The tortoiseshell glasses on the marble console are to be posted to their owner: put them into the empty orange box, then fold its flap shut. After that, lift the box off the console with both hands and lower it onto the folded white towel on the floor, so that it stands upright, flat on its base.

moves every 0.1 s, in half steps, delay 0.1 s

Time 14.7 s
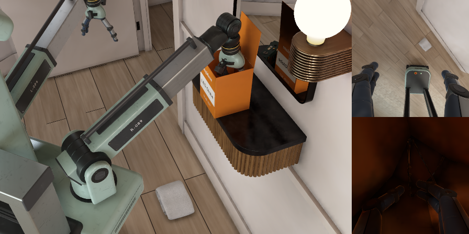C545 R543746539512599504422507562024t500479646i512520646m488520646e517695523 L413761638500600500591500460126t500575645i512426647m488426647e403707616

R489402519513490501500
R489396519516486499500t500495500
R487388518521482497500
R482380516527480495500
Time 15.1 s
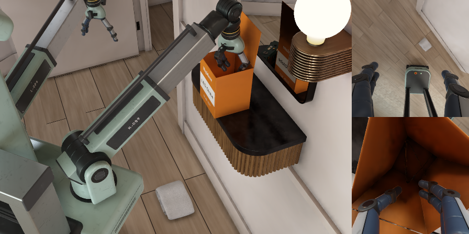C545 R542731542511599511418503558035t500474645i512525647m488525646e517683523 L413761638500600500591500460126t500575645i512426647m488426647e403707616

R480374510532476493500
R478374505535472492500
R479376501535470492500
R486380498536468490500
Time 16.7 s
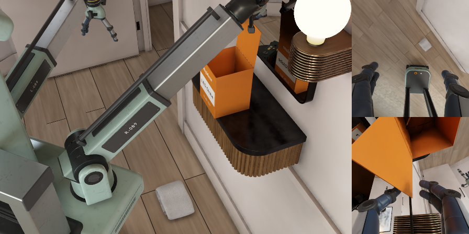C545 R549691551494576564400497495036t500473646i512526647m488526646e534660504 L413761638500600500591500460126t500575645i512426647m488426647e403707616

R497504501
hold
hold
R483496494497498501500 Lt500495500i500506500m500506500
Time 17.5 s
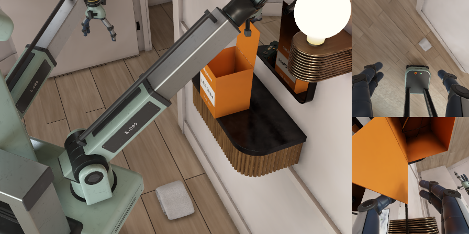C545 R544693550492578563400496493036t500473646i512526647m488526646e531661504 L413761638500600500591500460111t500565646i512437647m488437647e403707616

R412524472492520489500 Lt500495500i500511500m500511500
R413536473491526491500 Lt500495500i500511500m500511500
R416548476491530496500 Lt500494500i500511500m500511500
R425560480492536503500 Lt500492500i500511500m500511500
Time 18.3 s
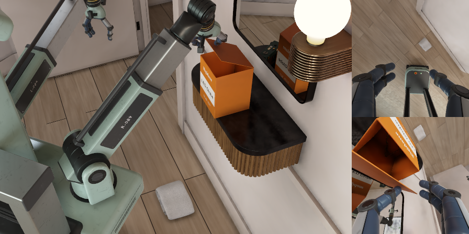C545 R520707542512583554403499524036t500473646i512526647m488526646e496673500 L413761638500600500591500460068t500548646i512463647m488463647e403707616

R485548504501534512500 Lt500491500i500506500m500506500
R491538505503528508500 Lt500489500i500505500m500505500
R496528503502524505500 Lt500488500
R497516501503516504500 Lt500497499i500504499m500504499
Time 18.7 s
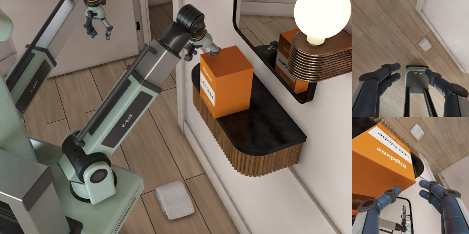C545 R517716543518584552410493543036t500473646i512526647m488526646e490681501 L413761638500600500591500460047t500536646i512472647m488472647e403707616

Lt500491497i500508498m500508498
Lt500497500i500499500m500499500
Li500498500m500498500
R501506503t500498501 Lt500500501i500496501m500496501
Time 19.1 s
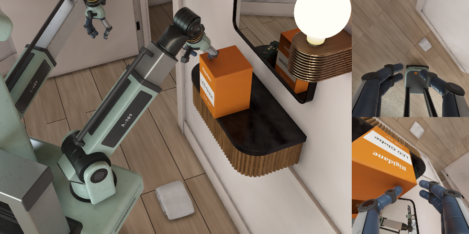C545 R517717543521583551413492549035t500474645i512526647m488526646e488683501 L412761638500600500591500460032t500527644i512478646m488478646e403707616

hold
R502500501t500497501 L503498499
R501490498501502503500 L509496495499500497500
R504482495505508504500t500497501 L519494489498500495500
R511476490508516506500 L529492481496498494500
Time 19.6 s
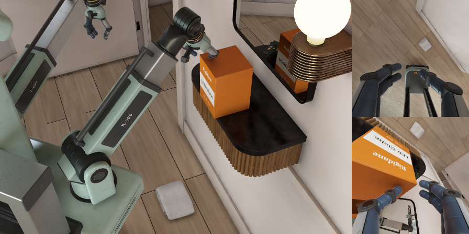C545 R517717543521583551413492549036t500473645i512526647m488526646e488682501 L413761638500600500591500460036t500527646i512474647m488474647e403707616

R520474485515524509500t500501500 L544488468494498489500
R530472479520534514500 L564484453490496484500
R535470472524544520500 L582478439488496479500
R536470466527550524500 L595476430487494476500
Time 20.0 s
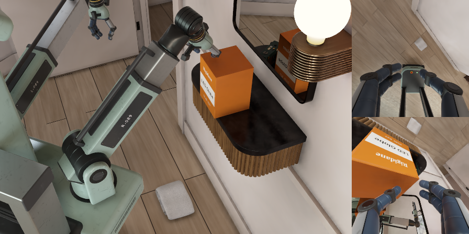C545 R520713541523581554421484559037t500472646i512526647m488526646e490681498 L420759634506600497592493461036t500527646i512474647m488474647e406706614

R534470461527552524500 L601474426486494473500
R531472457527554526500 L604474425484494473500
R528476456525554527500 L604474425484494473500
R524480454524554529500 L606474424484494473500
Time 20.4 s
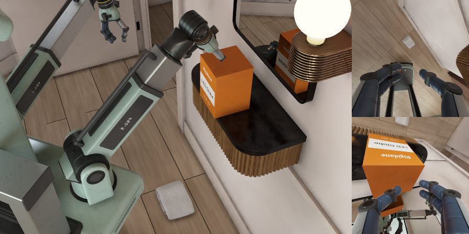C545 R526709535529576558443464574036t500473646i512526647m488526646e492679491 L436755622520598490591478465036t500527646i512474647m488474647e412704607

R521486455523554531500 L606474424485494471500
R520492457522554533500 L606474424485494471500
R521498459521554534500 L605474423485494471500
R521504459521552536500 L604476425484494473500
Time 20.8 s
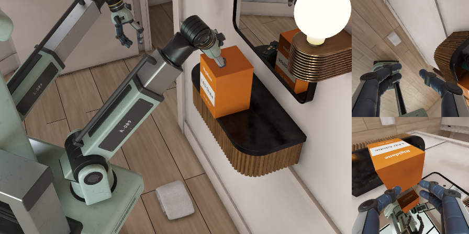C545 R530706528534574559476447581036t500473646i512526647m488526646e492678485 L454751609535592483587462470036t500527646i512474647m488474647e420703600

R521510459520550538500 L605476423484494473500
R521514459520546542500 L605476423484494473500
R522520457519544544500 L605476423487494472500
R522526457519542549500 L605474423487494472500
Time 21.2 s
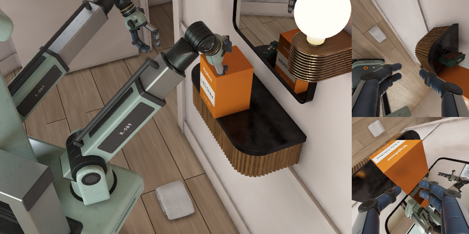C545 R533708521534574557511436576036t500473646i512526647m488526646e495679480 L472747597549584477581447477036t500527646i512474647m488474647e427704592

R521532459519542549500 L605474423485494471500
R520538463519540549500 L604476425484494473500
R519544469521538550500 L604476425484494473500
R516550475524538549500 L606476424484494473500
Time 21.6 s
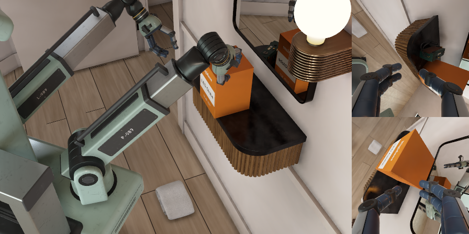C545 R537713514527576559546436562036t500473646i512526647m488526646e501682475 L490743584562574473573433484036t500527646i512474647m488474647e435706584

R513556482524538549500 L604476425486494473500
R509560491524536549500 L601476426486494473500
R503560499523532546500 L594478432488494474500
R499558506521530541500 L587480437487494476500
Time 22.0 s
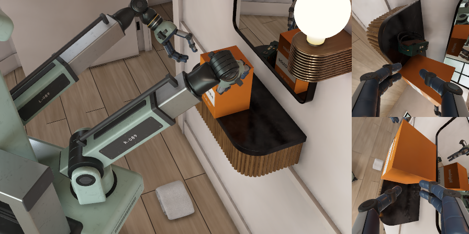C545 R539722511519575564573446541036t500473646i512526647m488526646e507690470 L507739571573562469563422493036t500527646i512474647m488474647e444709575

R497554512519526535500 L575484445490496480500
R496546514515522529500 L562486454491496482500
R498534510511516523500 L545488466493496486500
R497518507
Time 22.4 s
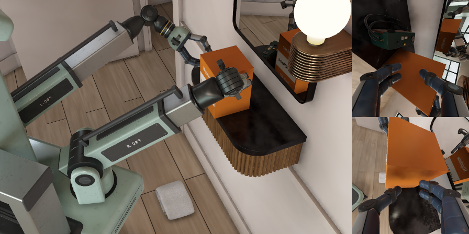C545 R539731512514571569589460523036t500473646i512526647m488526646e509700468 L521736562580551468553415499036t500527646i512474647m488474647e452712568

L511494492
hold
hold
hold
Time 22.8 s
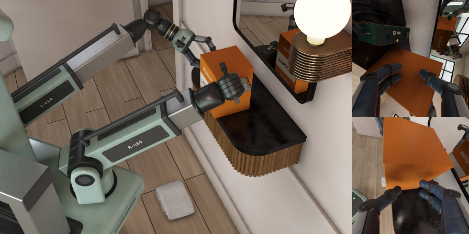C545 R539734513512570571592465519036t500473646i512526647m488526646e509703468 L524735559582547468550413501036t500527646i512474647m488474647e454713565

hold
hold
L496498503
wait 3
R497498505 L503496495
R495496511 L506494487
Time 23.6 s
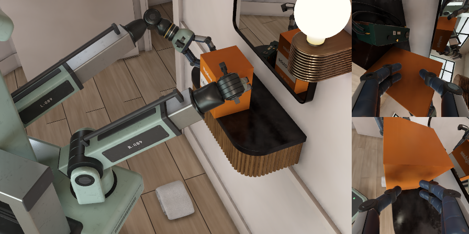C545 R539734513512570571592465519036t500473646i512526647m488526646e509703468 L524735559582547468550413501036t500527646i512474647m488474647e454713565

R495496515 L506494483
R495496515 L506496483
R492498516 L505498485
R492498516 L504498486
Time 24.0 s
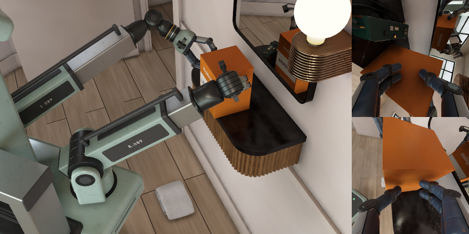C545 R538733515512570571592465519036t500473646i512526647m488526646e509702469 L525735557582547468550413501036t500527646i512474647m488474647e455712563

L502498490
L502498490498502499500
hold
hold
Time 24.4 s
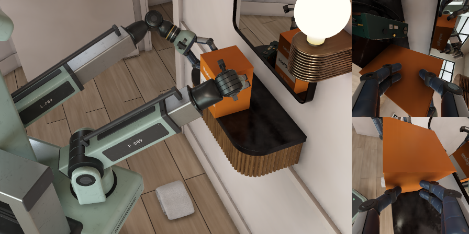C545 R538733516513570570592465518036t500473646i512527646m488526646e508702470 L526735556583547468550413502036t500526645i512474647m488473647e455712562

Ri500499500
Lm500501500
R494490508i500498500 L498492490t500501501
R489478510i500498501 L494478490
R478462514501496498500 L481462493500500500500t500502501
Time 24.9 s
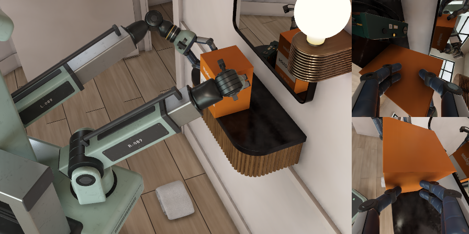C545 R538733516513570570592465518037t500473646i512527646m488526646e508702470 L526734556583547468550413502036t500526645i512474647m488473647e455712563

R463450518501494498500 L462450496500498500500
R443440522501492498500 L439440498500494500500m500502500
R422436525502488501500t500500499 L414436499500492500500t500503500
R405436528502486501500i500498500 L395436502500490500500
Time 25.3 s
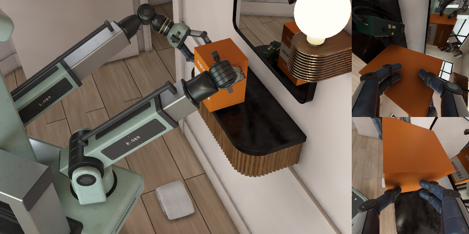C545 R532725517512570571591464520037t500473646i512526647m488526646e505697471 L519727557583547471550413503036t500526646i512474647m488473647e450707562

R394438532502484501500 L384438503500490500500
R392444537500482500500 L379444509500488500500t500503501
R390454546500478500500 L375454516500486500500m500502500
R395470559502476501500t500501500i500497499m500499500 L376470528500482500500
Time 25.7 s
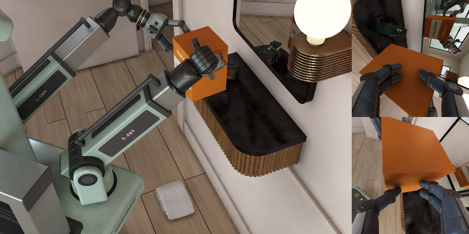C545 R517715521507570571589464527036t500473645i512526647m488526646e495689473 L500717560585547477549413507036t500526645i512474647m488473647e432699560

R401490575501472503500t500504499i500495499m500496499 L379492540498478499500
R409512590501470503500t500505499 L387512553500476500500t500504501
R418530603500468500500m500496499 L395530563500474500500m500503499
R427544609500468500500t500497501i500501501m500502501 L403542569500474500500
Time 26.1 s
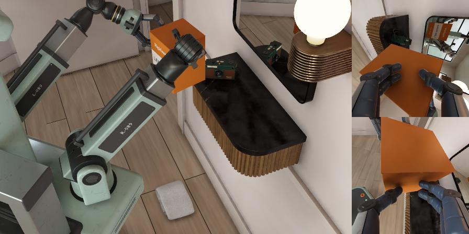C545 R502714532497570572585465538031t500476644i512525646m488523646e487688481 L480716568588547489548413513036t500526645i512474647m488473647e413698559

R431554613500468500500 L410554575500474500500
R435562615502468501500 L418562576500476500500
R439568615502470501500t500498501i500501501 L425568575500476500500t500504501
R444570609500472500500t500498501m500501500 L432568570500478500500
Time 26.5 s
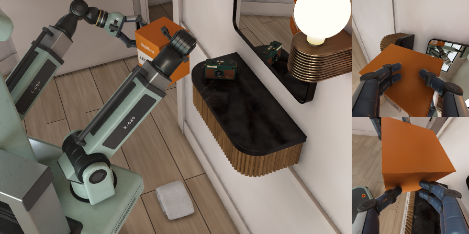C545 R492723549485570570578465551035t500474645i512526646m488525647e484694494 L465725581589546503545413520036t500527645i512474647m488474646e399706561

R450568598500476500500 L442568563500480500500
R455564585500480500500i500500502 L452564555500484500500m500502500
R461560572502484501500t500497501 L463558545499488502500
R470546554502486501500 L474546532499492502500
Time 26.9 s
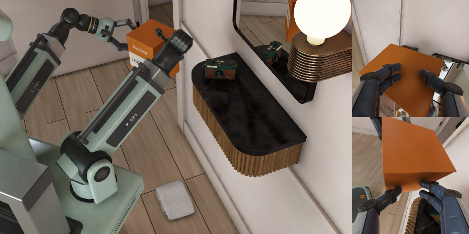C545 R485734564478570568572465560035t500474645i512527647m488526647e482703507 L454736592588546513542413525036t500527645i512474647m488474646e390715564

R477528535t500497501 L488528516t500504502m500502501
R484512519500494500500t500497501
hold
hold
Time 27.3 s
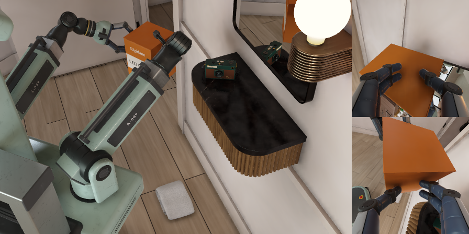C545 R483739568475570567570465562036t500473646i512526647m488526647e482707512 L451740596587547516542413527036t500527646i512474647m488474647e387719566

hold
R490502506i500499500 L508500493
R490506506 L508504493
R490514506e497516505 L508512493t500503501m500501500e505514498
R490522506e497524505 L508520493t500503500e508522497
R492530507e497532505 L510530494e507532499
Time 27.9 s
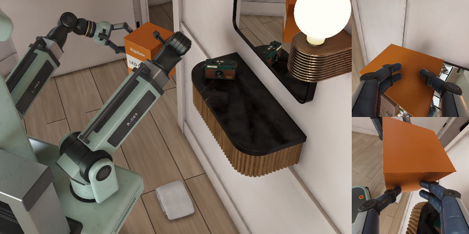C545 R482739568475570567570465563036t500473646i512526647m488526647e482708512 L451741596587547516542413527036t500527646i512474647m488475647e387720566

R492536507e497540505 L510536494m500501499e505540498
R492546507e497548505 L508546493e507548499
R490554506e496556505 L508552493e504554497
R490560506e496562505 L508560493t500504501e504562497
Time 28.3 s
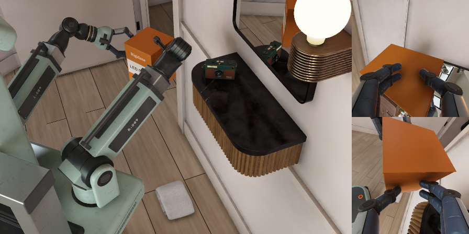C545 R482745568475570567570465563037t500472646i512526647m488526647e482714512 L451747596587547516542413527036t500527645i512474647m488474646e387726566

R490568506e496568505 L508568493e505568498
R492570507e496570505 L508568493e505568498
R492566507i500499500e496568505 L508566493e505566498
R492564507t500499500e496566505 L508564493e505564498
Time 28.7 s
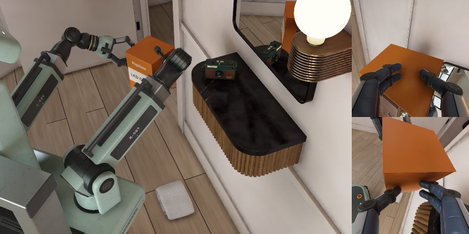C545 R482756568475570567570465563037t500472646i512526647m488526647e482724512 L451758596587547516542413527036t500527645i512474647m488474646e387737566

R490560506e496562505 L508560493e505562498
R490562506e496564505 L508560493e505562498
R490560506e496562505 L508560493e505562498
R493560506e496562505 L508560493m500501501e505562498
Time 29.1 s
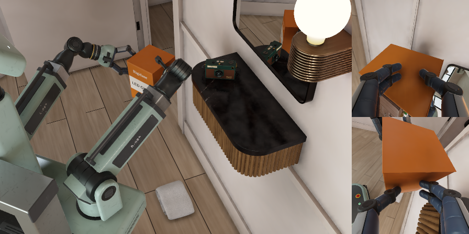C545 R482766568475570567569465563037t500472645i512526646m488526647e482735512 L451768596587547516542413527036t500527645i512474647m488474646e387747566

R493560506e497562505 L508560493e505562498
R493560506e497562505 L508560493e505562498
R492560507e496562505 L508560493m500501500e505562498
R490562506e496564505 L508560493e505562498
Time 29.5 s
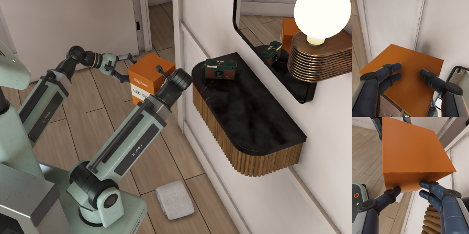C545 R482776568475570567569465563037t500472645i512526646m488526647e482745512 L451778596587547516542413527036t500527645i512474647m488474647e387757566

R490558506i500499501e496562505 L508558493e505560498
R490560506e496562505 L508558493e505560498
R492560507t500500501e497562505 L508558493e505562498
R492562507e497564505 L508560493t500505501e505562498
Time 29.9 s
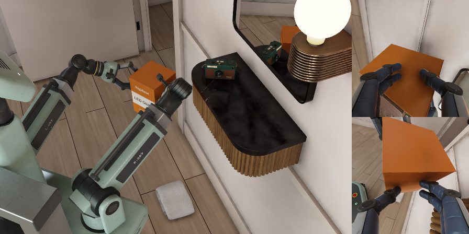C545 R482786568475570567569465563037t500472645i512526646m488526647e481755512 L451788596587547516542413527036t500527645i512474647m488474647e387767566

R492562507e497564505 L508562493e505564498
R490558506e496562505 L508558493e505562498
R490558506t500499500e496562505 L508558493e505562498
R490558506i500498500e496562505 L508558493e505560498
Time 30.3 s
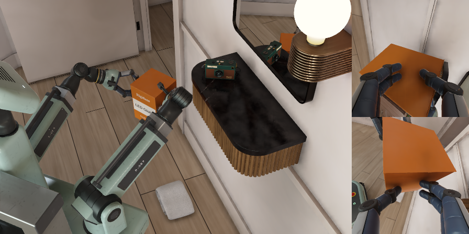C545 R482796568475570567569465563036t500473646i512527647m488526647e482765512 L451798596587547516542413527036t500528645i512474647m488475646e387777566

R492560507e496562505 L508560493e505562498
R492562507e496564505 L510562494e505564498
R493562506e496564505 L510560494t500504502e505562498
R491562505e496564503 L508562493e505564498
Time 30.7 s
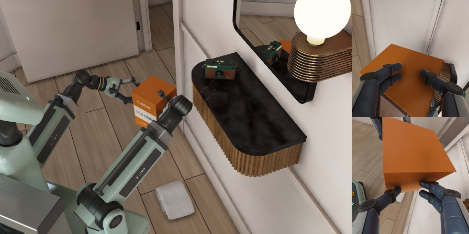C545 R482806569475570567569465563036t500473646i512526647m488526647e482775512 L451808596587547516542413527036t500528645i512474647m488475646e387787566

R491560505i500498500e496562505 L508558493m500500501e505560498
R490562506t500500499e496564505 L508562493t500504501e505562498
R492560507e497562505 L508560493e505562498
R492562507e497564505 L508560493e505562498
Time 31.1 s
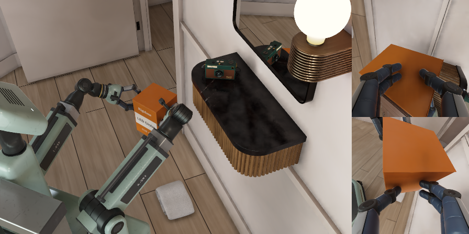C545 R482816568475570567570465563036t500473646i512526646m488526647e481785512 L451818596587547516542413527036t500527646i512474647m488474647e387797566

R490560506e497562505 L508558493e505560498
R491560505e497562505 L508558493e505560498
R491558505t500500501e497560505 L508558493m500500499e505560498
R491556505e497558505 L508556493t500505500e505560498
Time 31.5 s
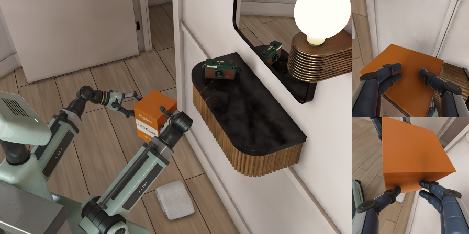C545 R482826568475570567570465562036t500473645i512526646m488526647e481795512 L451828596587547516542413527036t500527646i512474647m488474647e387807566

R492552507e499554506 L508552493e505556498
R492544507i500498501e499548506 L508544493e506546501
R492536507e497538505 L507534494e506538501
R492526507 L507526494
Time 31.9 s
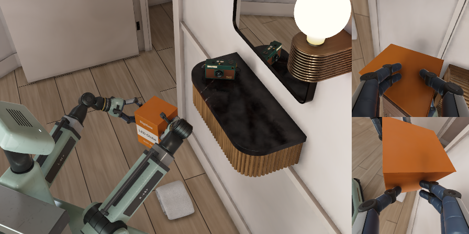C545 R482835568475570567570465563036t500473645i512526646m488526647e482804512 L451837596587547516542413527036t500527645i512474647m488474646e387816566

R490518506 L510518494
Lm500500501
L508504493
Rt500499500 L508502493t500504502m500500501
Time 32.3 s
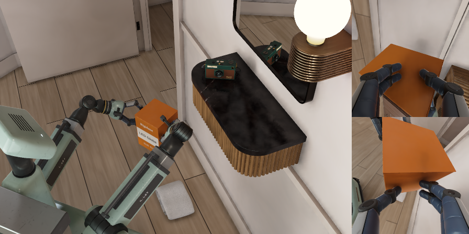C545 R482838568475570567570465562036t500473646i512526647m488526647e482807512 L451840596587547516542413527036t500527645i512474647m488474646e387819566

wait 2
Ri500498500
hold
R492504507e497506505 L508504493e507504499
R492512507e499514506 L508512493e507514499
R493526506e497528505 L508524493e505528498
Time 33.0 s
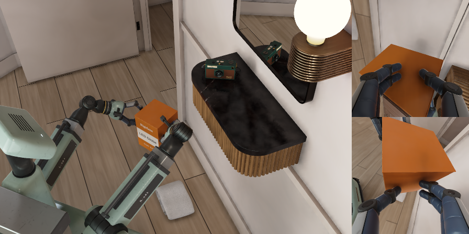C545 R482839568475570567570465562036t500472645i512526646m488526647e481807512 L451840596587547516542413527036t500527646i512474647m488474647e387820566

R491540505e497542505 L510538494e505540498
R491554505e497556505 L510552494e505554498
R490564506e496566505 L510564494e505564498
R492574507e496574505 L508574493e504574497
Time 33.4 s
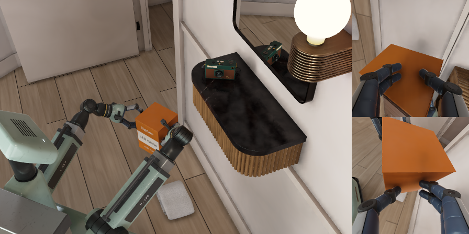C545 R482844568475570567570465562036t500473645i512526646m488526647e482813512 L451846596587547516542413527036t500527646i512474647m488474647e387825566

R492574507e497574505 L508574493t500505501e504574497
R492568507i500499501e497568505 L508568493e505568498
R490562506t500500501e497564505 L508560493e505562498
R490562506e496564505 L508560493e505562498
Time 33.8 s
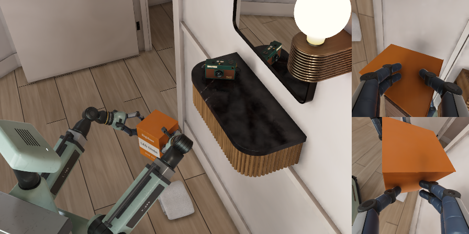C545 R482856568475570567570465563036t500473645i512526646m488526647e482825512 L451858596587547516542413527036t500527646i512474647m488474647e387837566

R490560506e497562505 L508560493t500504500e505562498
R492562507e497562505 L508562493e505562498
R492558507e497560505 L508558493e505560498
R493558506t500500499e497560505 L508556493t500504501e505560498
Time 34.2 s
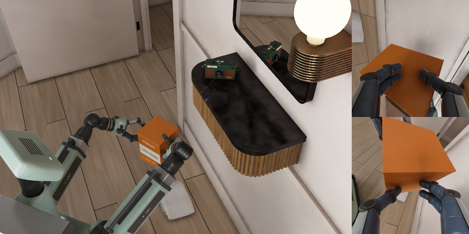C545 R482866568475570567569465563036t500473646i512526647m488526647e481835512 L451868596587547516542413527036t500527645i512474647m488474647e387847566

R491558505e496560505 L508556493e505560498
R491558505e496562505 L510558494e505562498
R490558506t500499500e497560505 L510558494e505560498
R492552507i500498500e497554505 L508550493e505556498
